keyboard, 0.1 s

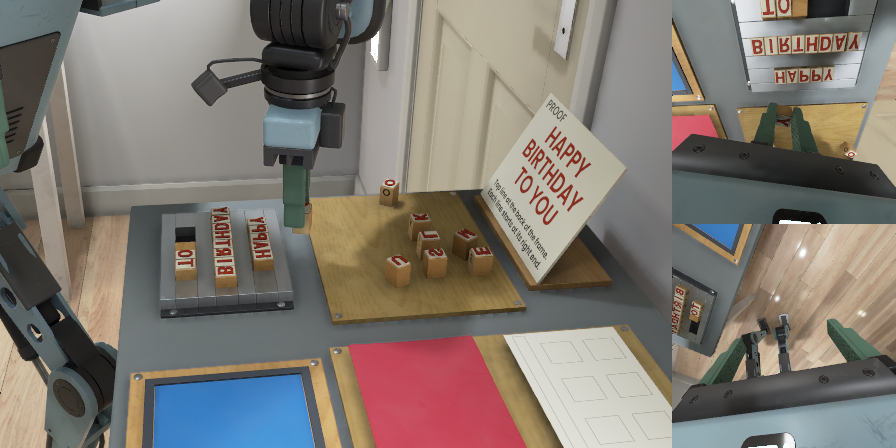R -301 299 564, 0 100 0, -59 0 -81, 110. L -26 417 743, 0 100 0, 11 0 99, 20. Base. Camera 493, 2 51 86, 100 -4 0

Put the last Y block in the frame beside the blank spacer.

L> a19 f1 w5 e11 x20
